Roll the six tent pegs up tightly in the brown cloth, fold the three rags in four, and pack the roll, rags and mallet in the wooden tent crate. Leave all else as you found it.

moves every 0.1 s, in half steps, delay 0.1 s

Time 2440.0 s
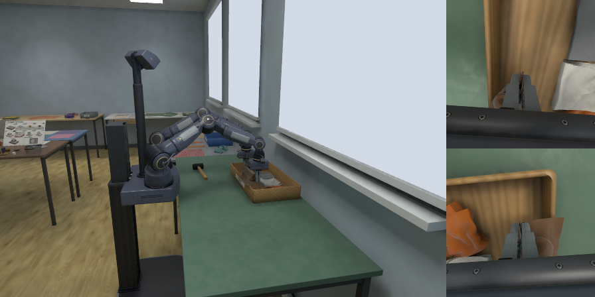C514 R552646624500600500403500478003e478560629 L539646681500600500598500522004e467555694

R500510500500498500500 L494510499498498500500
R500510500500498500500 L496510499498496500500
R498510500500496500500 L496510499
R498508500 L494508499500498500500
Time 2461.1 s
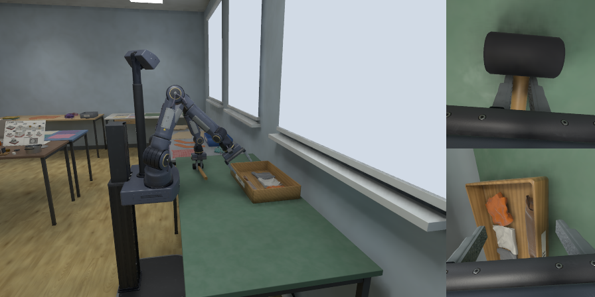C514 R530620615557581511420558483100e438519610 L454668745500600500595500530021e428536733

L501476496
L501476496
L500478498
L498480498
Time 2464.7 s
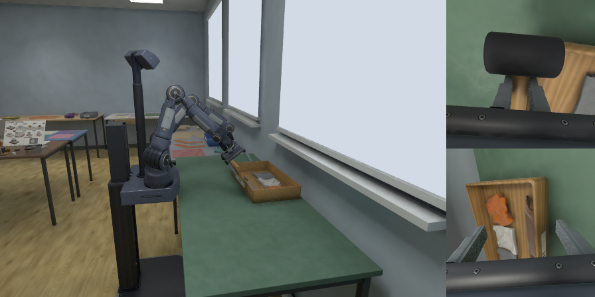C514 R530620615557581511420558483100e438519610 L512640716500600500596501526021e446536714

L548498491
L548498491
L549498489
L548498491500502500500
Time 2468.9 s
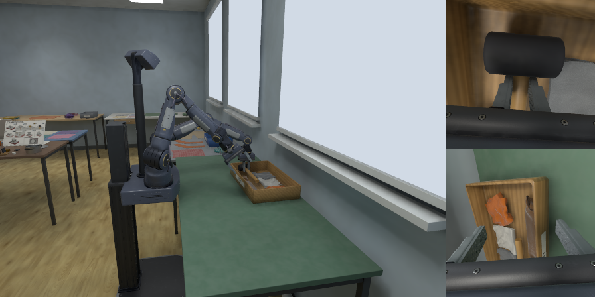C514 R530620615557581511420558483100e438519610 L542660710500600500597500525021e471567707

L498508498
L498508498
L498508500
L498504500
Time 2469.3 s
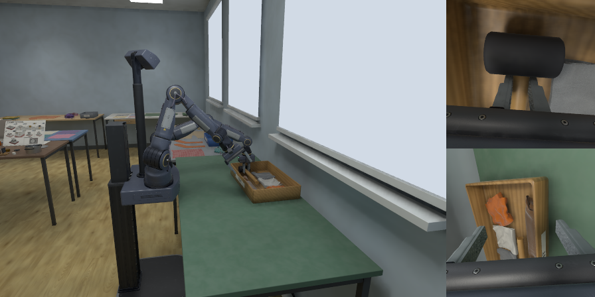C514 R530620615557581511420558483100e438519610 L542662710500600500597500525021e471569707

hold
hold
hold
L498498500
L498500500
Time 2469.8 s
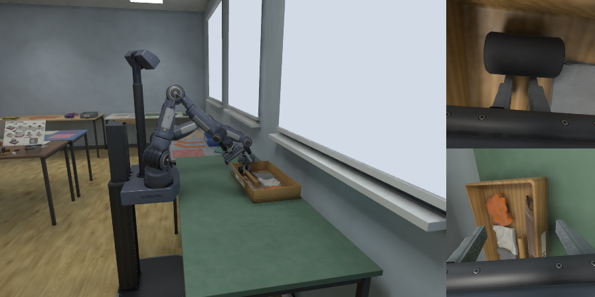C514 R530620615557581511420558483100e438519610 L542663710500600500597500525021e471569707

L498502500
L498502498
L496502497
L496502499
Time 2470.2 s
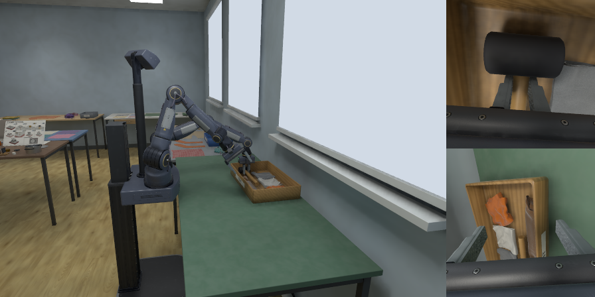C514 R530620615557581511420558483100e438519610 L542664710500600500597500525021e472570707

L498502500
L498502500
L496502499
L496502499
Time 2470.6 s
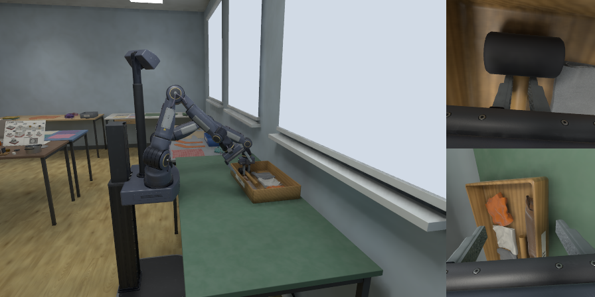C514 R530620615557581511420558483100e438519610 L542665710500600500597500525021e472571707

L498502500
hold
L498500500
L498502498
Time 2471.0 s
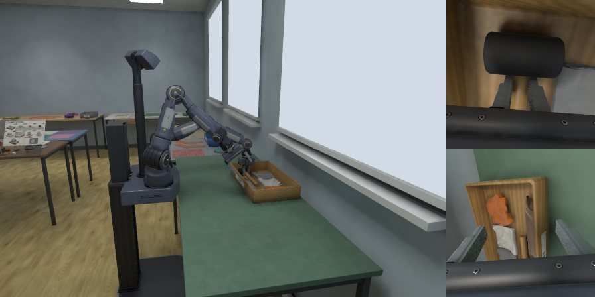C514 R530620615557581511420558483100e438519610 L542666710500600500597500525021e472571707

L498502498
L498496500
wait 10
L498498498500502500510
hold
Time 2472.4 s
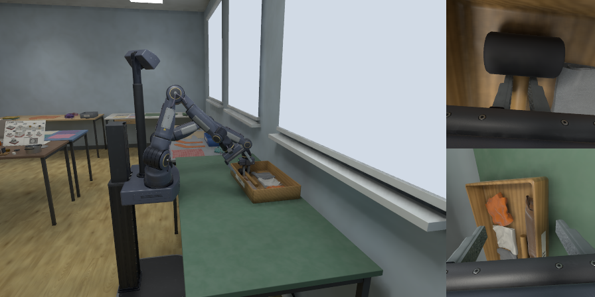C514 R530620615557581511420558483100e438519610 L542667710500600500597500525021e472571707

L498498498500500500511
hold
L496500499500500500510
hold
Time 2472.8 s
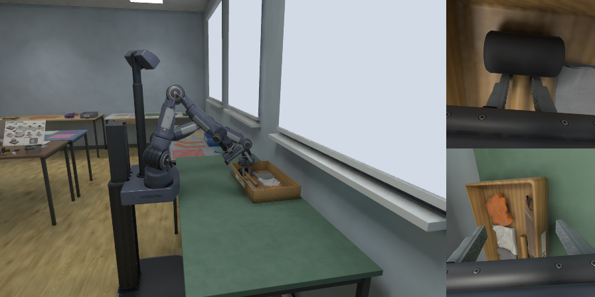C514 R530620615557581511420558483100e438519610 L542667710500600500597500524039e472572707

hold
L498498500
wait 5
L496500501
hold
L498498500
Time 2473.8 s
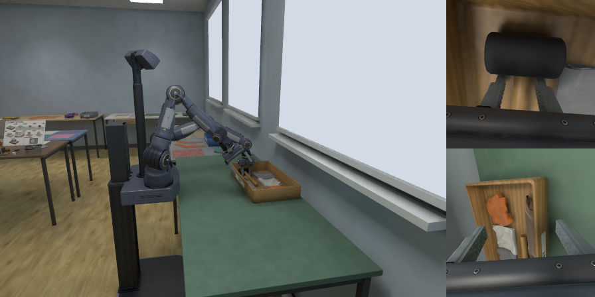C514 R530620615557581511420558483100e438519610 L541667710500600500597500524042e472571707

hold
hold
L498484500
L498464500500500500503
L496452497
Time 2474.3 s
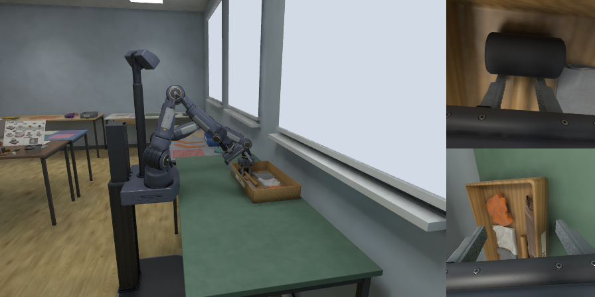C514 R530620615557581511420558483100e438519610 L542666710500600500597500524042e472571707

L497450495
L498448498
L498450498500498498505
L494450499
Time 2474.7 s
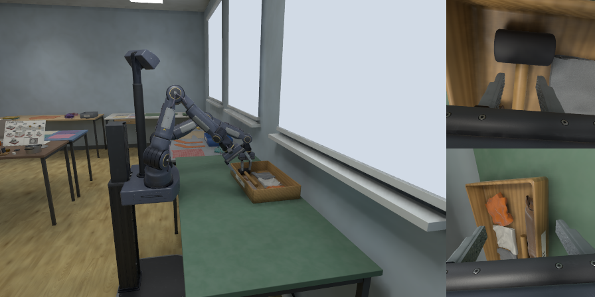C514 R530620615557581511420558483100e438519610 L541656710500600500597500524045e470565707

L490450498500500498509
L486454499501502494500
L482456499502502490509
L478456500502502490500
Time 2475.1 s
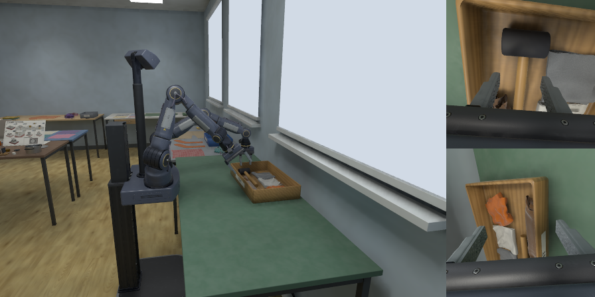C514 R530620615557581511420558483100e438519610 L540646710503600500597497524059e466557708

L478456500504502491508
L478456500504502491500
L478456500502500490507
L473458501502500488500
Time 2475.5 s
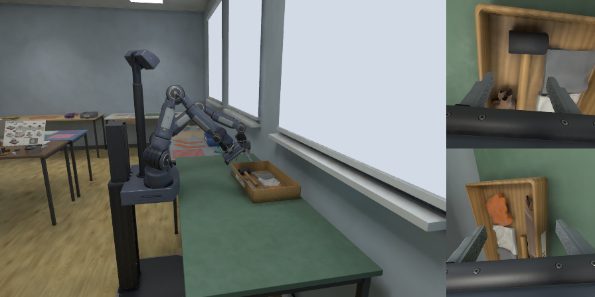C514 R529620615557581511420558483100e438519610 L536637710510599502597490523076e458546709

L469462500503502486506
L467468502505502485500
L465472504505502483505
L461474501504502480500
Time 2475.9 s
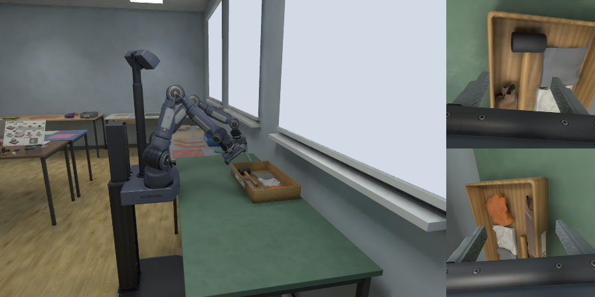C514 R530620615557581511420558483100e438519610 L530629710520598504595479522089e448536710

L461472501504500478506
L461472501506500481500
L461472501506502481505
L461474501504502480500
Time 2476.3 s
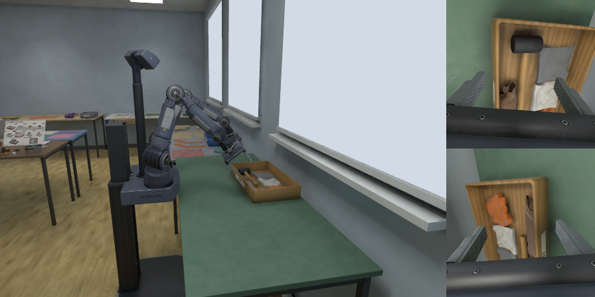C514 R529620615557581511420558483100e438519610 L522623711535593507591464520100e435527710

L461474503504500480500
L471480501503500486500
hold
hold
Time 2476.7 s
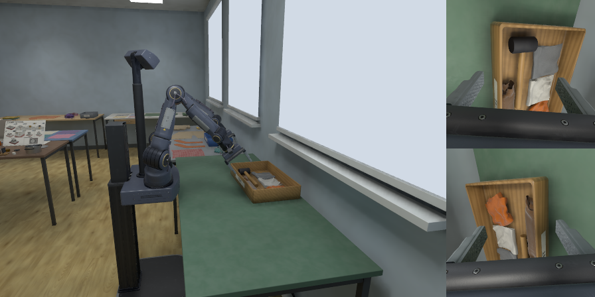C514 R529620615557581511420558483100e438519610 L515618711547588509586452518105e424521709

hold
R513506504500500502492 L496498499
R527512509498502502485 L496498499
R537516511498502502500
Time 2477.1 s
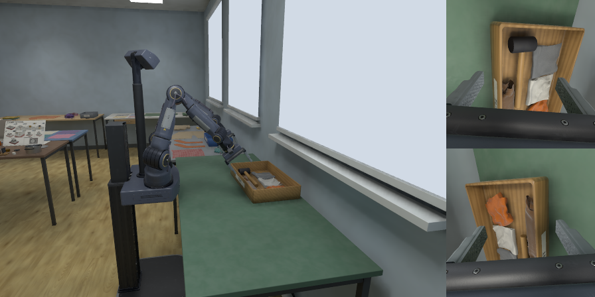C514 R531620615557582511420558483100e439520611 L515618711547588509586452518105e423521709

R537516511497502504484
R535516510
R535516510498500502492
R535516510498500502500
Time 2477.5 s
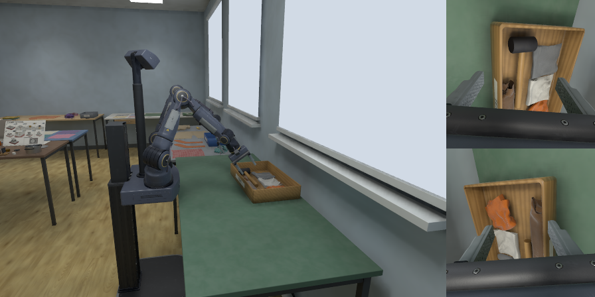C514 R539624618555583509419556483077e446525619 L515618712547588509586452518105e423521709

R535514510497502504492
R535514510497502504500
R535516510496502501493
R535516510498502502500
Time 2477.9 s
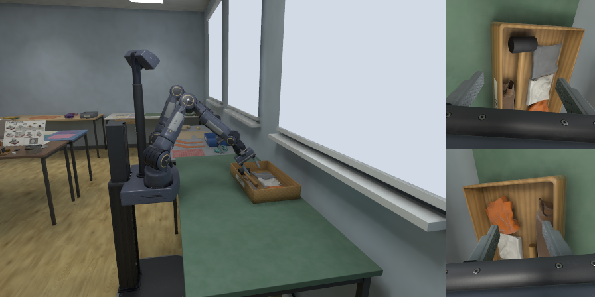C514 R547628620553585507417553483061e453532626 L515618711547588509586452518105e423521709

R535516510498500502492
R535516508498500502500
R535516510498502502492
R535516510497502504500
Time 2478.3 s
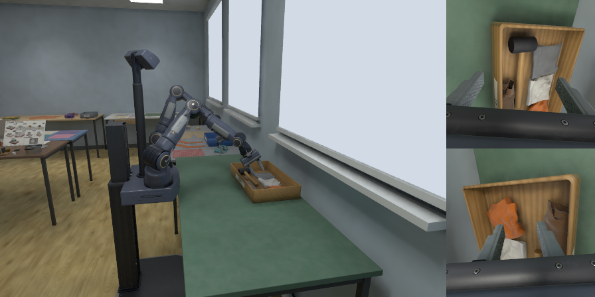C514 R555632623552586504416551482046e459540631 L515618711547588509586452518105e423521709

R535518510497502504493
R533522508498502502500
R531524506496502499492e530536505
R530526505496500501500e530538503
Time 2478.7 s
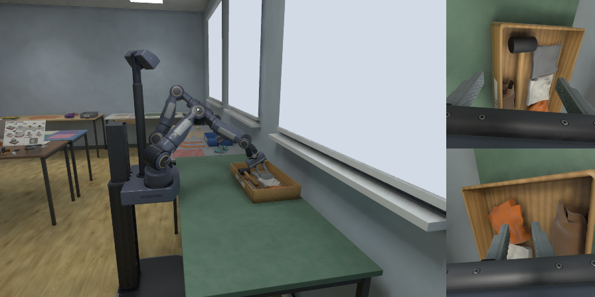C514 R562636625549587501415549483031e464549635 L515618712547588509586452518105e423521709

R530526505498500502493
R530526505498502502500
R531526506496502501493
R529526507
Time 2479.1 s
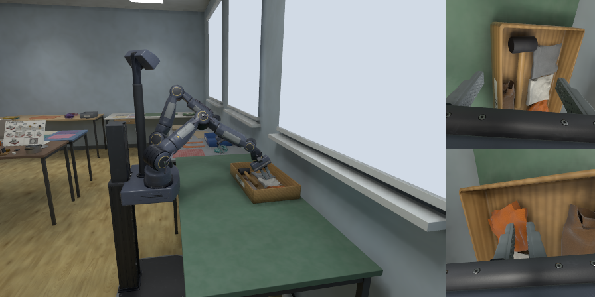C514 R569642626548588499414547482016e470557636 L515618711547588509586452518105e423521709

R530526505498502500491
R532526504498502502500
R530526505496502501500
R524532504
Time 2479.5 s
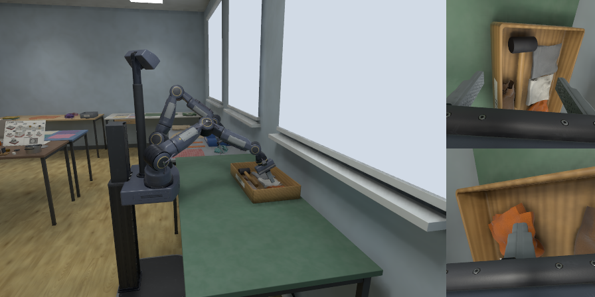C514 R576648628547588496413546482000e476567637 L515618712547588509586452518105e423521709

R518534503
R514536501
R512536502
R506524501
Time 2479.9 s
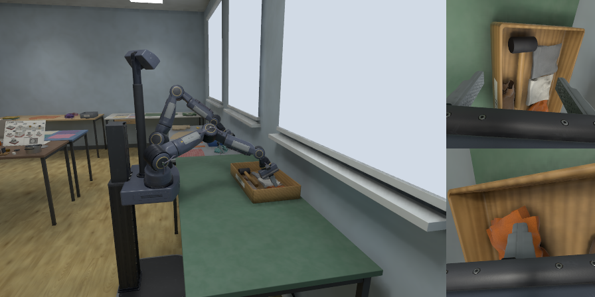C514 R581655629547588494413545482000e480575636 L515618711547588509586452518105e423521709

hold
hold
hold
hold
R498504498
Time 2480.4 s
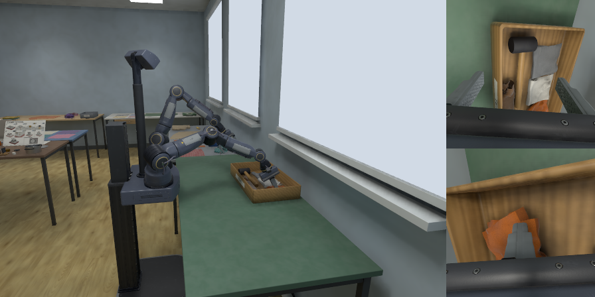C514 R582659629547588495413546482000e481578636 L515618711547588509586452518105e423521709

R498508498
R500510498
R500508498
R498510498
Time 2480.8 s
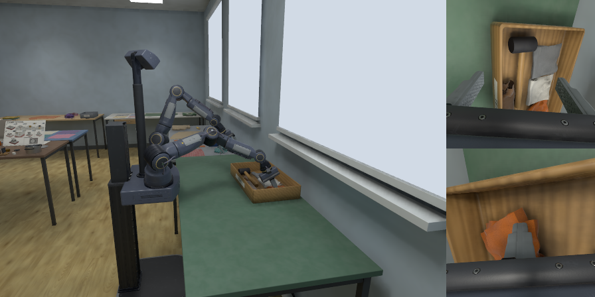C514 R582660629547588495413546482000e481579635 L515618712547588509586452518105e423521709

R498510500
R500510498
R500510498
R498510498
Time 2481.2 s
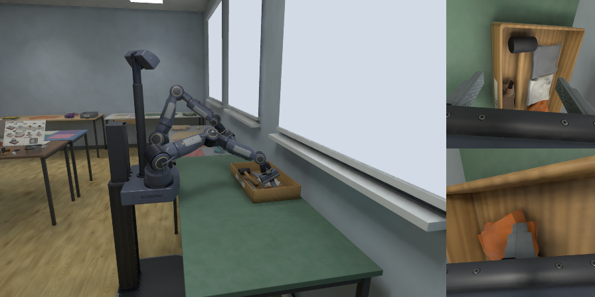C514 R582663629547588495413546482000e482581635 L515618712547588509586452518105e423521709

R498508500
R498504498
hold
hold
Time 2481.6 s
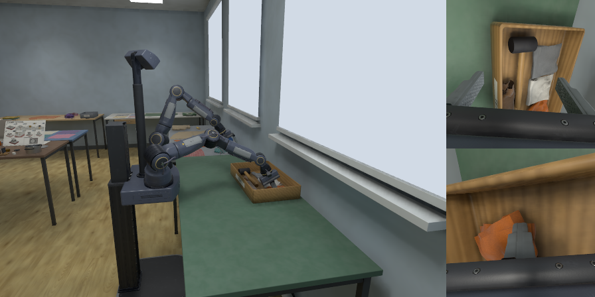C514 R582665629547588495413546482000e482582635 L515618712547588509586452518105e423521709

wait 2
R498500500
R498502500
R498504498
R498504498
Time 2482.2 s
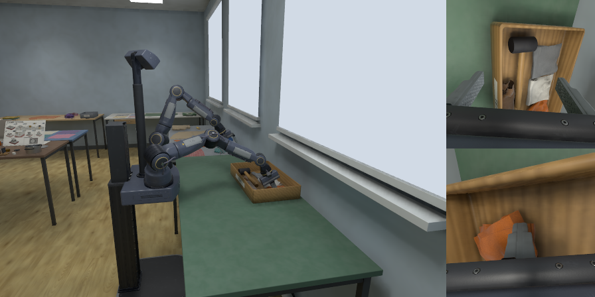C514 R583665629547588495413546482000e482583635 L515618712547588509586452518105e423521709

hold
R498502500
R498502500
R498504498
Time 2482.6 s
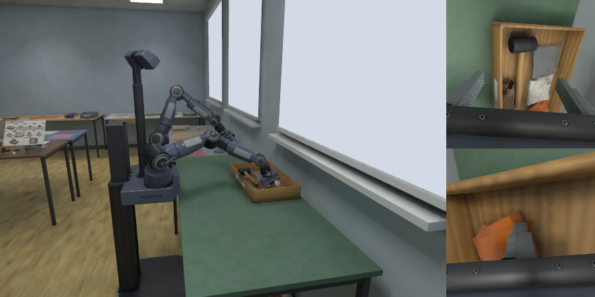C514 R583666629547588495413546482000e483583635 L515618711547588509586452518105e423521709

hold
R496504497500500502500
R498498500500500500500
hold
